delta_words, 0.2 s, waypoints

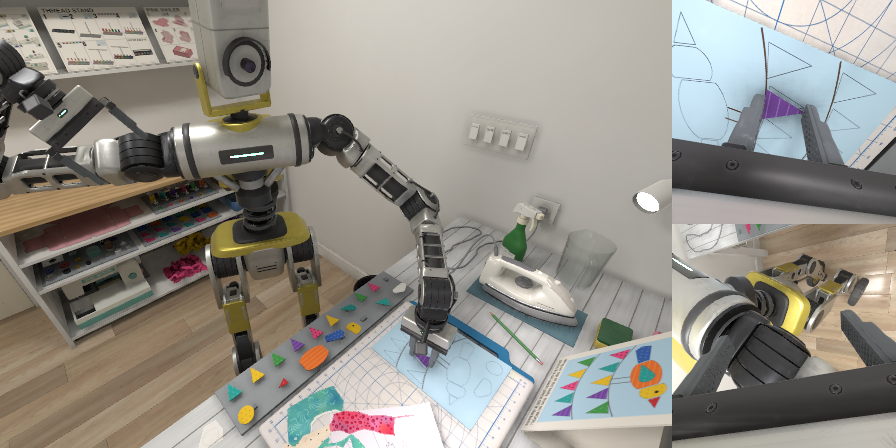R -431 225 605, 50 83 24, -54 52 -67, 110. L 195 690 477, 0 100 0, -78 0 63, 39. Base. Camera 1489, -1 54 84, 100 2 0

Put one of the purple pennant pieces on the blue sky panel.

R right 0 tipaway 0 L right 1 down 5 tipaway 0 close 5 B500500500
